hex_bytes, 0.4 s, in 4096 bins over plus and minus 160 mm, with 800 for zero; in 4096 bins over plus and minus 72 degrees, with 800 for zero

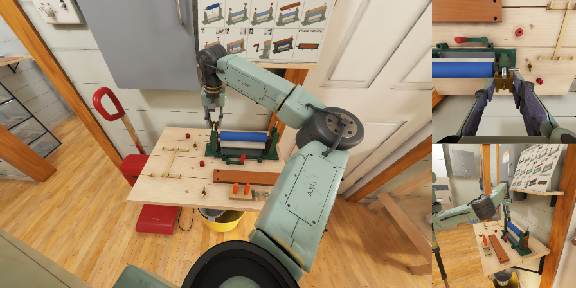R -7 358 518, 1 99 12, -100 0 7, 33. Base. Head 21 43. Camera 540, 0 69 73, 100 0 0

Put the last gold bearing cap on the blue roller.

8188048647F2801802C97800800800800800
